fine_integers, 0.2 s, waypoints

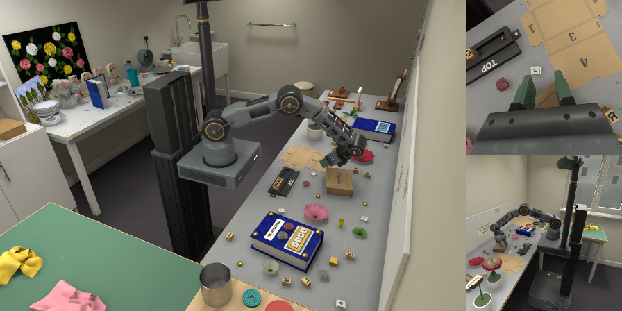R 488 225 886, -62 28 -73, 39 92 1, 36. Base. Camera 653 -1017 1677, -39 76 -53, 90 43 -5
48801,22465,88629,-4696,-23537,-2055,3598,0,0,0

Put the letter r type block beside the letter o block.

51490,24688,88629,-8846,-22673,-3584,3598,2,0,-2
